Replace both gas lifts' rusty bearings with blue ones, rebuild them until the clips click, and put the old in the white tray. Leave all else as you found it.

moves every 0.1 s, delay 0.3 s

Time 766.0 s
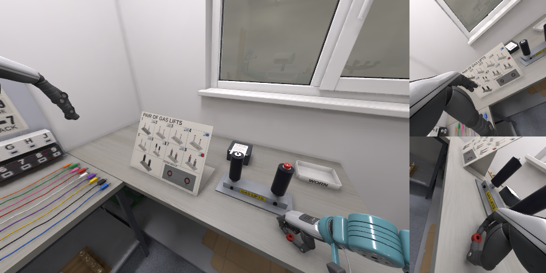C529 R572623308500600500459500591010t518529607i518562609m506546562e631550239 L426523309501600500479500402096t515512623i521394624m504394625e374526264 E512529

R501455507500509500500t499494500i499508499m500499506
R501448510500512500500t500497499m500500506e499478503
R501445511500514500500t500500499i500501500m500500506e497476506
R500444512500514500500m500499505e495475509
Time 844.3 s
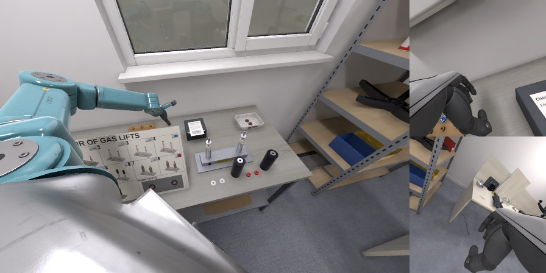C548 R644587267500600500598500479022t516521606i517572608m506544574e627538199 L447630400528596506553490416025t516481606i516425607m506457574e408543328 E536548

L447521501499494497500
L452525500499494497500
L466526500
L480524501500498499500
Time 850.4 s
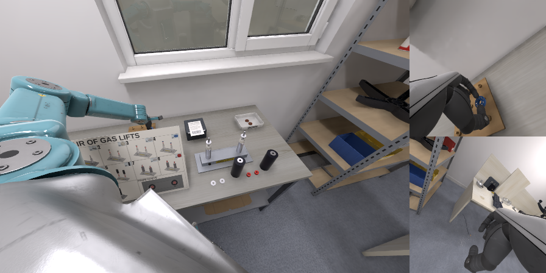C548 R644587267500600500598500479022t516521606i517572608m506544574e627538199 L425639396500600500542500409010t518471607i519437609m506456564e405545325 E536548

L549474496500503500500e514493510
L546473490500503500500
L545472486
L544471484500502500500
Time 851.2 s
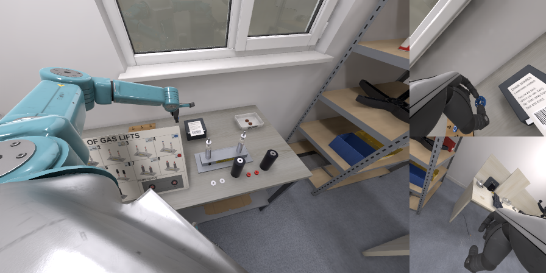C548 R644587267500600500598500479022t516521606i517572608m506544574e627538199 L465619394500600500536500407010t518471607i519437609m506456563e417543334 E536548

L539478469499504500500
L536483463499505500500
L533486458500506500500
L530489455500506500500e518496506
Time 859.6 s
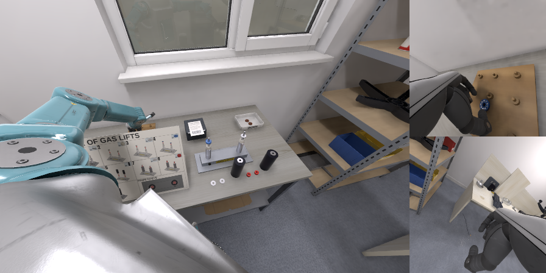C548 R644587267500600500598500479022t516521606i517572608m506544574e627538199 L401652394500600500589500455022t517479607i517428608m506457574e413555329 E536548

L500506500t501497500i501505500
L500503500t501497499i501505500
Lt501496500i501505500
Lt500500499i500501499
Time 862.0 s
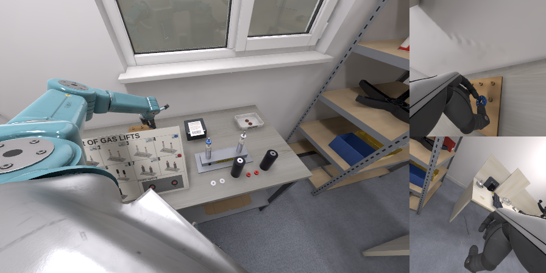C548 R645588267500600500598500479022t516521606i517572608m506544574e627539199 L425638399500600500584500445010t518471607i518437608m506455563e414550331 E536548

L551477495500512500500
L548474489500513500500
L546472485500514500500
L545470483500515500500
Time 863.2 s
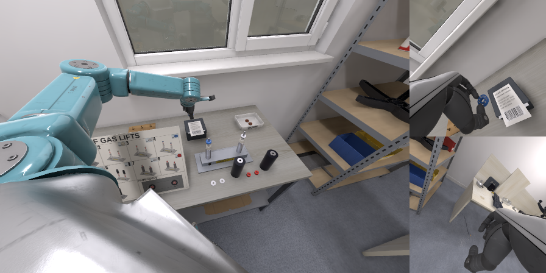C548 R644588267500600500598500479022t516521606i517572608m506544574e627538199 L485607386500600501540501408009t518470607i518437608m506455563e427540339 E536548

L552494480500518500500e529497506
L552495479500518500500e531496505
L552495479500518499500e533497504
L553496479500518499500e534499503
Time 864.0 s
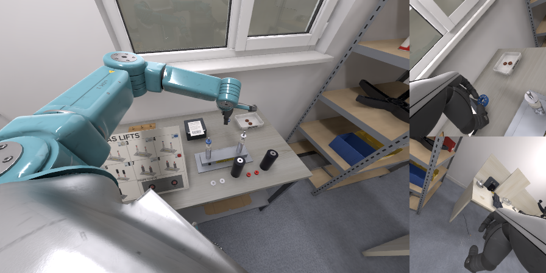C548 R644587267500600500598500479022t516521606i517572608m506544574e627538199 L529600369500600500490500401009t518470607i518438608m506455563e452538343 E536548

L524507490500509500500
L512509496
L504507499
L500504500
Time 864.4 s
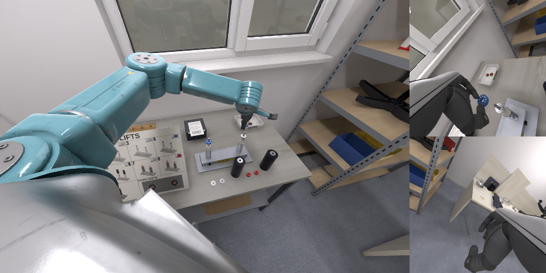C548 R645588267500600500598500479022t516521606i517572608m506544574e627539199 L546600362500600500469500405009t518470607i518438608m506455563e465538343 E536548

hold
hold
hold
L495503501500501494500
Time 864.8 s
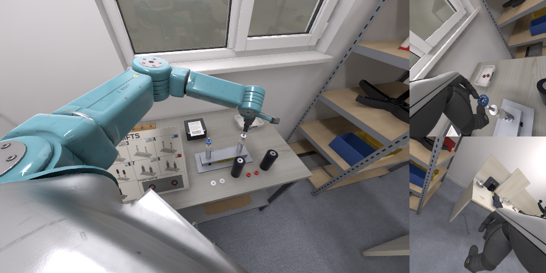C548 R645588267500600500598500479022t516521606i517572608m506544574e627539199 L548603361500600500467500405009t518470607i518438608m506455563e468540342 E536548

L491507502500501489500
L492509502500500492500
L497509501
L501512500
L501513500
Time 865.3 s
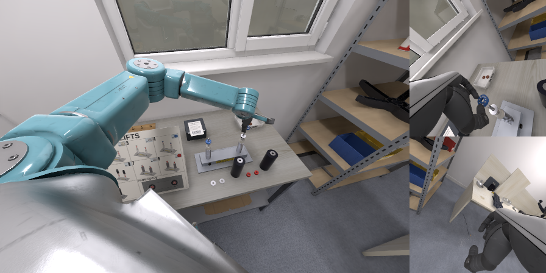C548 R644588267500600500598500479022t516521606i517572608m506544574e627539199 L547604362507600500467503406009t518470607i518438608m506455563e462542343 E536548

L500512500
L499508500
L500504500
hold
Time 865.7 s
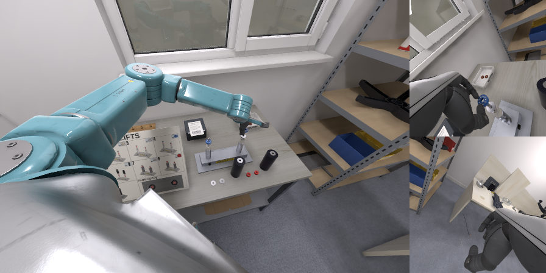C548 R644588267500600500598500479022t516521606i517572608m506544574e627539199 L546609362510600500467504406009t518470607i518438608m506455563e461545343 E536548

hold
hold
L500504500e501498500
L500507500
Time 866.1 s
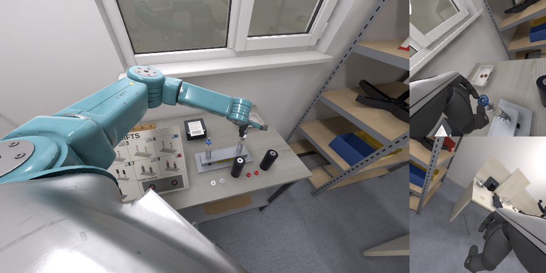C548 R645588267500600500598500479022t516521606i517572608m506544574e627539199 L546611362510600500467504406009t518470607i518438608m506455563e462546342 E536548

L500510500
L500512500
L500511500t499495497i502510494
L500507500
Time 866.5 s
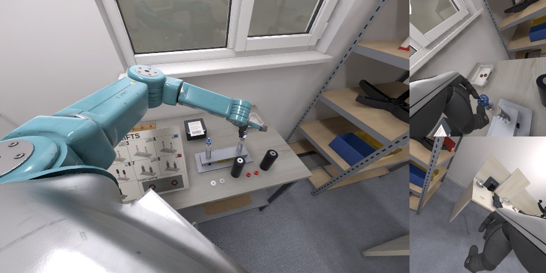C548 R645588267500600500598500479022t516521606i517572608m506544574e627539199 L546613362510600500467504406009t518470607i518438608m506455563e462546342 E536548

L500503500
hold
hold
Lt500496498i502508496
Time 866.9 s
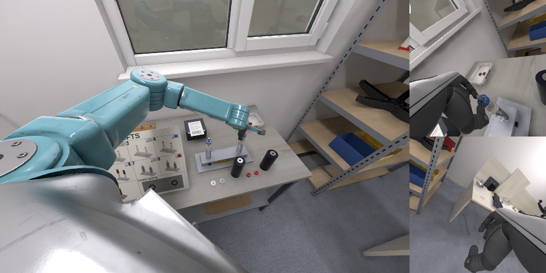C548 R645588267500600500598500479022t516521606i517572608m506544574e627539199 L546617362510600500467504406009t517470607i518438608m506455563e463548342 E536548

L500501500t500499499i501503499
Lt500501500i500499500
L500500500t500502500
L500496500i499498500
L500490500t499505500i499494500m500501503
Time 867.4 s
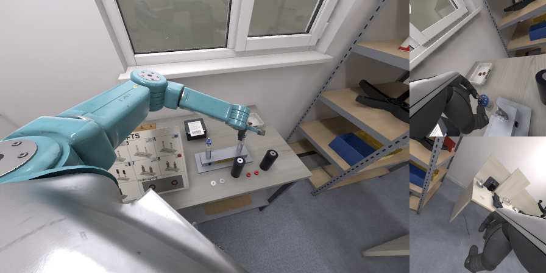C548 R645588267500600500598500479022t516521606i517572608m506544574e627539199 L546617362510600500467504406009t517470607i518438608m506455563e463549342 E536548

L500483500t499509500i499489500m500500506
L499478498m500502507
L494478489500498500500i499494499m500500506
L487483478499495501500m500500505e493489502
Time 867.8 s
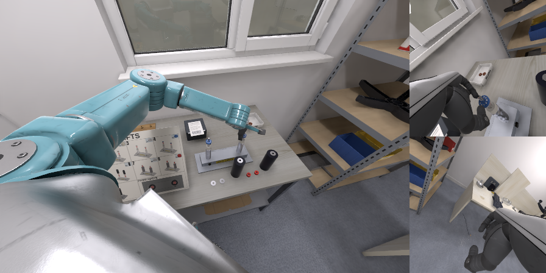C548 R645588267500600500598500479022t516521606i517572608m506544574e627539199 L546615362510600500467504406013t517473607i517435608m506456564e462548342 E536548

L480495466499492502500t500500499e495495501
L476510459499490502500m500500502e498504500
L477526460499489503500
L480539465499489503500m500500501
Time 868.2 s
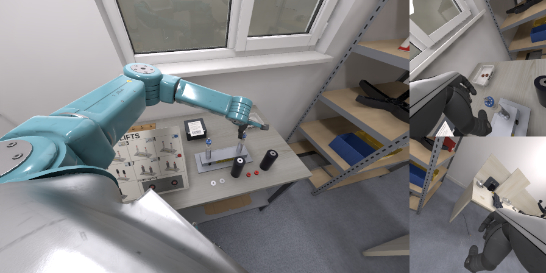C548 R645588267500600500598500479022t516521606i517572608m506544574e627539199 L544607357510600500470503405025t516481607i516426608m506457572e460544343 E536548

L483546470499489503500
L484549473499489503500e513531492
L485550473499490503500e514531490
L486549474499490502500e513533487
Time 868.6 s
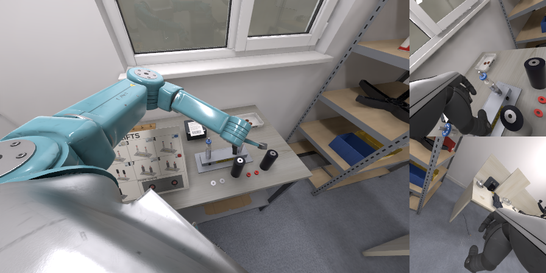C548 R644588267500600500598500479022t516521606i517572608m506544574e627539199 L534616342506600501485502401025t517481606i516425607m506457574e461549342 E536548

L487549476500491502500e511534485
L487549478500491502500e510533483
L490542483500493502500e508527485
L494532490
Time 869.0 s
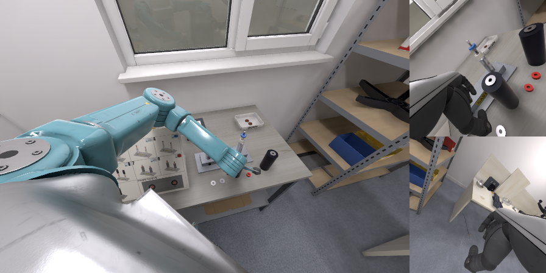C548 R644587267500600500598500479022t516521606i517572608m506544574e627538199 L528636330503600500500500400025t517481606i516425607m506456574e466562338 E536548

L498518496500499500500
hold
hold
hold
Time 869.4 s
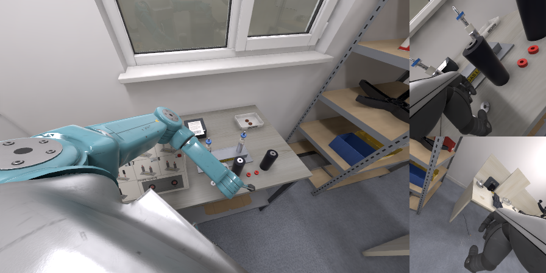C548 R644588267500600500598500479022t516521606i517572608m506544574e627538199 L523654323500600500509500400025t517481606i516425607m506456574e470574332 E536548

L500500500
L500501500t500498500i500503500
L499505500t500496500i500505500
L499509501
L499509501i500505500
L500506500i500505500
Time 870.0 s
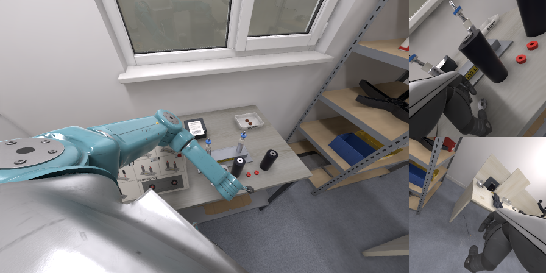C548 R644588267500600500598500479022t516521606i517572608m506544574e627538199 L523655323500600500510500400024t517480606i516426607m506456574e470575331 E536548

L500503499t501497500i501505500
Li501505500
Lt501496500i501505500
Lt500496500i500505500
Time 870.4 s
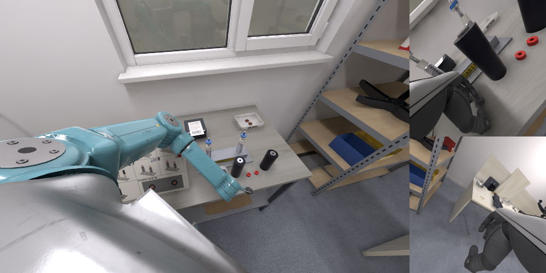C548 R644588267500600500598500479022t516521606i517572608m506544574e627538199 L523659323500600500510500400017t517477606i517432607m506456574e470577330 E536548

Lt500496500i500505500
Lt500501500i500501500
Lt500498498i500503498m500500498
Lm500500497
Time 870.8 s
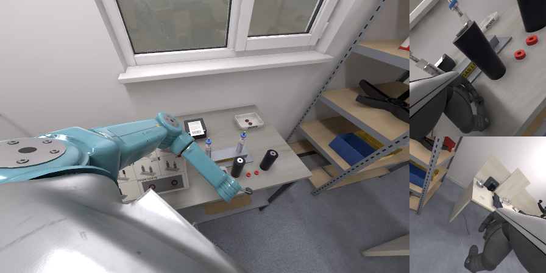C548 R644588267500600500598500479022t516521606i517572608m506544574e627538199 L523659323500600500510500400011t517473606i518438608m506456574e470577330 E536548

Lt501496499i501504499m500500497
Li501505499m500500497
L500499500t500496498i501506498m500500497
L500497501t500496498m500500497
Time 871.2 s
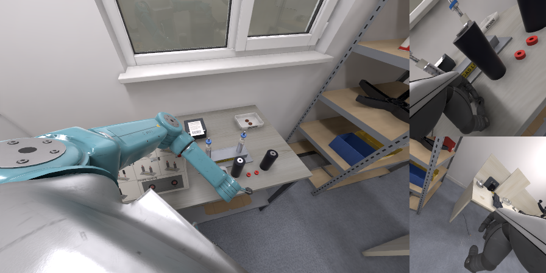C548 R644588267500600500598500479022t516521606i517572608m506544574e627538199 L523659323500600500510500400010t517473606i518438607m507456573e470577330 E536548

L500494501
L500490500t500495497i501508496m500500497
L500485499
L500480500e500489506
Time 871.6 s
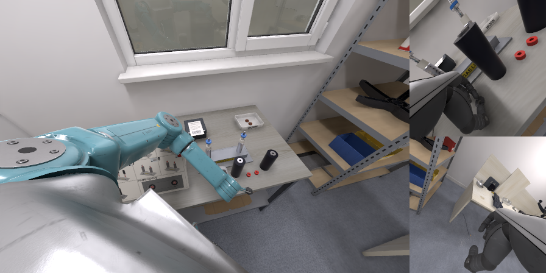C548 R644588267500600500598500479022t516521606i517572608m506544574e627538199 L523658323500600500510500400009t518471607i518438608m507456569e470576330 E536548

L501470502500501500500t500494497m500500497e499482510
L503460504500503500500e497477513
L506452508500507500500e494471515
L509449513500512501500m500499499
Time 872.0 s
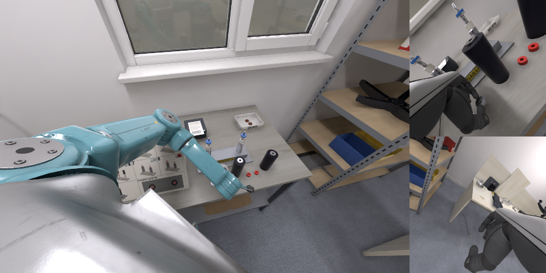C548 R644588267500600500598500479022t516521606i517572608m506544574e627538199 L523652323500600500510500400009t518471607i518438608m507456566e469574332 E536548

L511453518500517501500
L513460520500519500500
L514465521500520500500
L514466522500520500500e484469508
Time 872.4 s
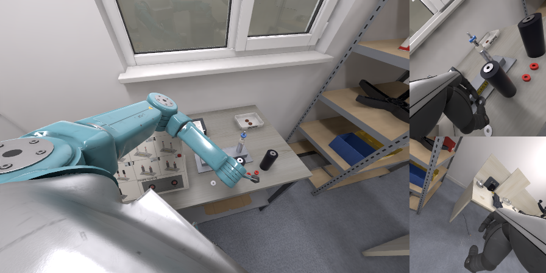C548 R644587267500600500598500479022t516521606i517572608m506544574e627538199 L525633326500600500500500400009t518471607i518438608m507456563e467562338 E536548

L514466522500520500500e484469506
L514466522500519500500
L514469523500519500500
L515472524500520500500
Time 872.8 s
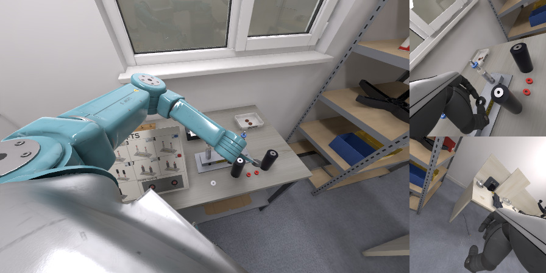C548 R644588267500600500598500479022t516521606i517572608m506544574e627538199 L531618335500600500472500404009t518471607i518438608m507455563e460549342 E536548

L517478526500520501500
L519484529500520501500
L521492531500520500500e503492500
L520499532500519499500
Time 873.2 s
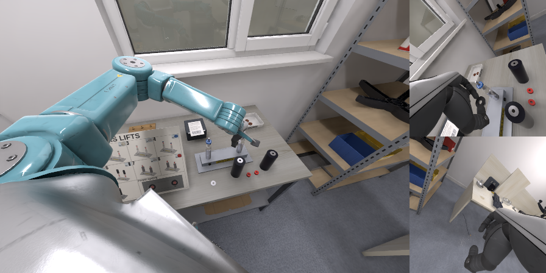C548 R645588267500600500598500479022t516521606i517572608m506544574e627539199 L537605344500600500446500416009t518471607i518438608m507455563e454540343 E536548

L516507526500515499500
L511512517500510500500
L506512508
L502508503
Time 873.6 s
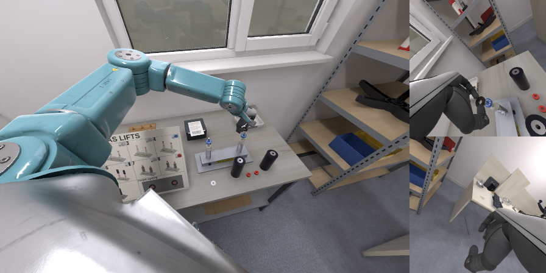C548 R645588267500600500598500479022t516521606i517572608m506544574e627539199 L545601357500600500425500434009t518471607i518438608m507455563e455536343 E536548

L499505500
hold
hold
hold
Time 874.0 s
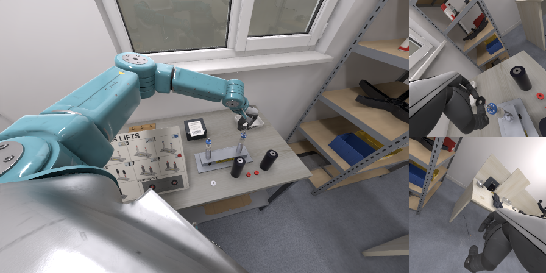C548 R645588267500600500598500479022t516521606i517572608m506544574e627539199 L548605362500600500419500441009t518471607i518438608m507455563e458539343 E536548

L500501501496500497500
L499502503493500495500
L499505503495500496500
L500508501
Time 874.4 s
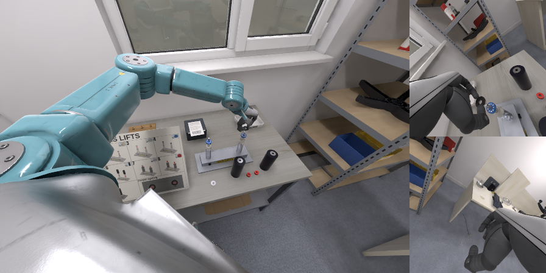C548 R645588267500600500598500479022t516521606i517572608m506544574e627539199 L548606362500600500419500441009t518471607i518438608m507455563e457539343 E536548

L500511499t499494496
L500512499
L500511500
L500508500
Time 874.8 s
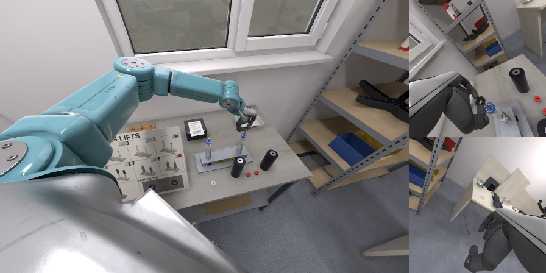C548 R645588267500600500598500479022t516521606i517572608m506544574e627539199 L548608362505600493419500441009t518471607i518438608m507455563e456541343 E536548

hold
L500501500
hold
hold
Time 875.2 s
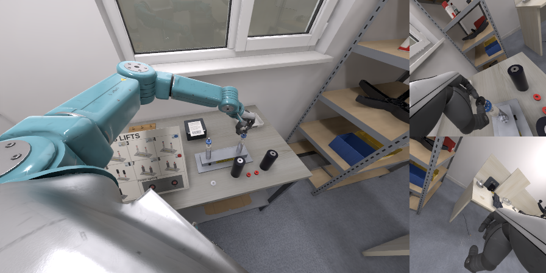C548 R645588267500600500598500479022t516521606i517572608m506544574e627539199 L548612362505600493419500441009t518471607i518438608m507455563e456544343 E536548

L500505500
L500510500
L500511500e502502500
L500508500
hold
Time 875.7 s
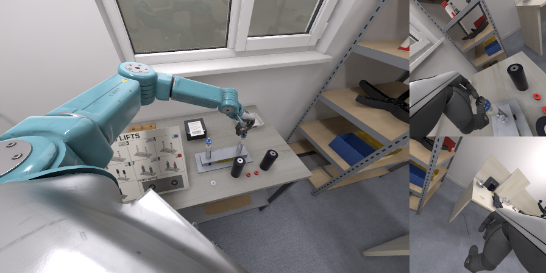C548 R645588267500600500598500479022t516521606i517572608m506544574e627539199 L548613362505600493419500441009t518471607i518438608m507455563e456544343 E536548

L500501500
hold
hold
hold
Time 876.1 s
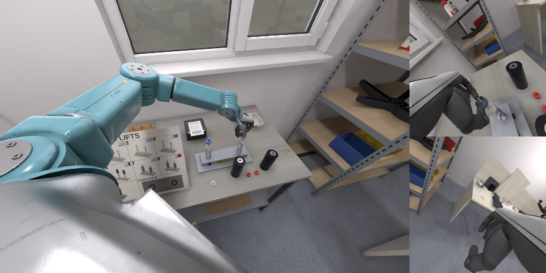C548 R644587267500600500598500479022t516521606i517572608m506544574e627538199 L548616362505600494419500441009t518471607i518438608m507455563e457545343 E536548

L500501500t500497498i501505498
L500502500t500500501i500501500
Lt500501500i500499500
L500501500t500502500i500498500
L500498500t500503500i500497500
L500493500t500504500i500496500
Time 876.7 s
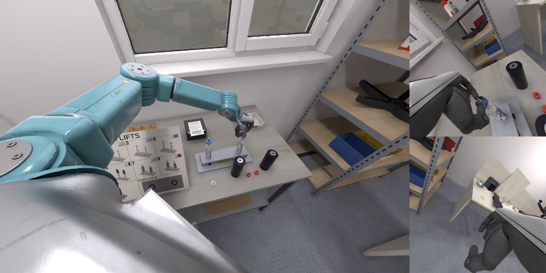C548 R644587267500600500598500479022t516521606i517572608m506544574e627538199 L548616362505600494419500441009t518471607i518438608m507455563e457545343 E536548

L500486500t499508500i499491500m500501504
L499483499t499508500i499490499m500501507
L493482492500498500500t499505499i499493499m500502507
L485484482500496501500m500500506
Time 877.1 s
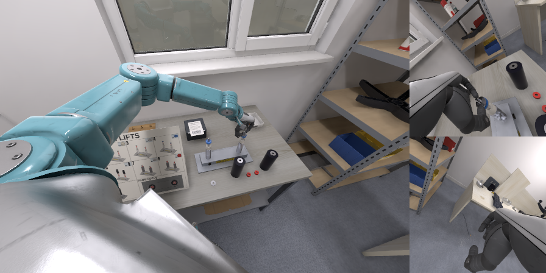C548 R644588267500600500598500479022t516521606i517572608m506544574e627538199 L548615362505600493419500441014t517474607i518435608m507455563e457544343 E536548

L475490471501493501500m500500504
L469500464501491501500m500499503e475498499
L468514462500490501500
L471524465500490502500
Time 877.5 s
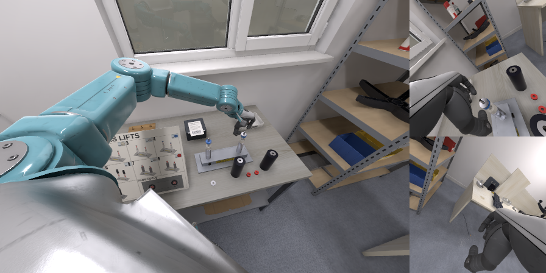C548 R644588267500600500598500479022t516521606i517572608m506544574e627538199 L545608358505600494421500439025t516481607i517425608m507457571e453541343 E536548

L474534468501489502500
L476539472501489502500
L478542473501490502500
L479544474501491501500e503528494
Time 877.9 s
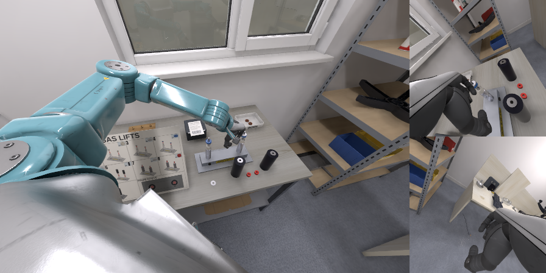C548 R644587267500600500598500479022t516521606i517572608m506544574e627538199 L532612344504600496430499429025t516481606i517425607m507456574e444544342 E536548

L480544475501491501500e505529492
L479544476501490501500e505531490
L480544477501490501500e505532489
L482543479501492501500e506531488
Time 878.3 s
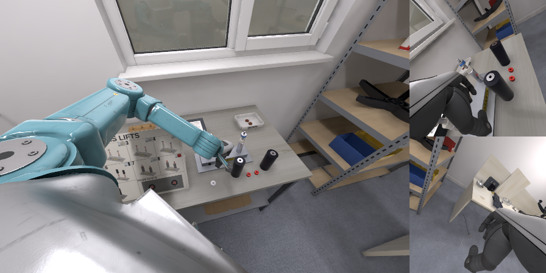C548 R644587267500600500598500479022t516521606i517572608m506544574e627538199 L523629332502600498441500419025t516481606i517425607m507456574e443555340 E536548

L488537484501494501500
L493529491
L496516496
hold
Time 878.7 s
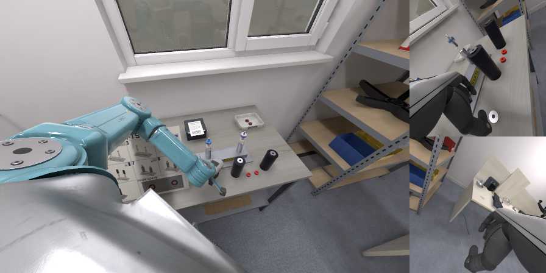C548 R644588267500600500598500479022t516521606i517572608m506544574e627539199 L515647323501600500453500412025t516481606i517425607m507456574e445568336 E536548

L500501500
hold
L500500500
Le506495503
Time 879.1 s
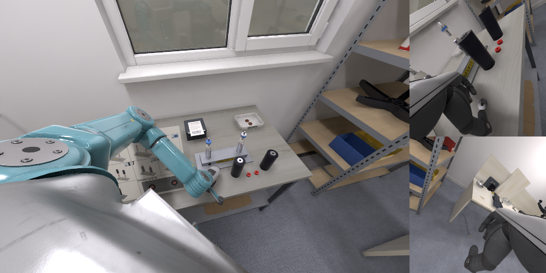C548 R644587267500600500598500479022t516521606i517572608m506544574e627538199 L513655320500600500455500411025t516481606i517425607m507456574e446574333 E536548

Le513489507
Le519484509
L501500500e521483509
Le523482508
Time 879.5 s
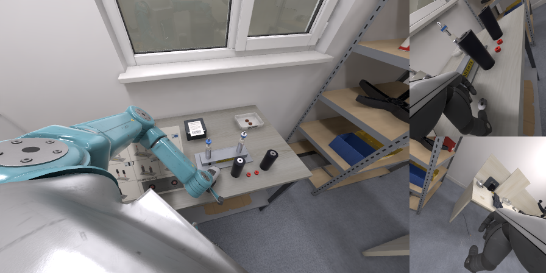C548 R644587267500600500598500479022t516521606i517572608m506544574e627538199 L512655320500600500455500411025t516481606i517425607m507456574e447573334 E536548

L500500500e518486505
hold
hold
hold
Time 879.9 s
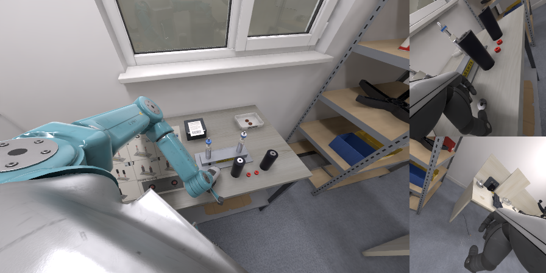C548 R644588267500600500598500479022t516521606i517572608m506544574e627538199 L513655320501600500455500411025t516481606i517425607m507456574e455566337 E536548

hold
L500504501t500497500i500503500
L500508502t500495500i500505500e496508497
L500509501e494510496
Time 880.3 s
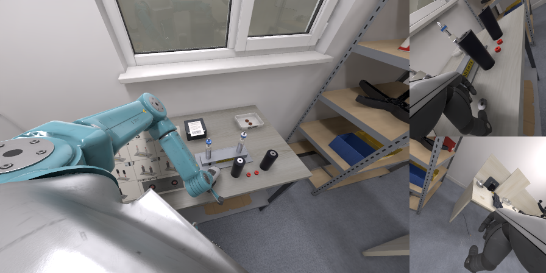C548 R645588267500600500598500479022t516521606i517572608m506544574e627539199 L513656320500600500455500411025t516481606i517425607m507456574e458565338 E536548

L499507500i501505500e494509497
L500503500500499500500i501505500e497505498
L500501500t501499500i501505500
L500500500t501497500i500505500
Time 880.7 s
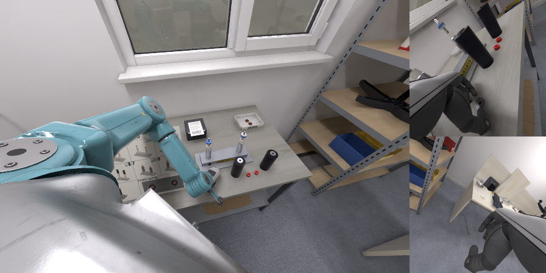C548 R645588267500600500598500479022t516521606i517572608m506544574e627539199 L513658321500600500455500411019t516477606i517430607m507456574e456567337 E536548

Lt501496500i500505500
Lt500496500i500505500
Lt500496500i500505500
Lt500500499i500501500
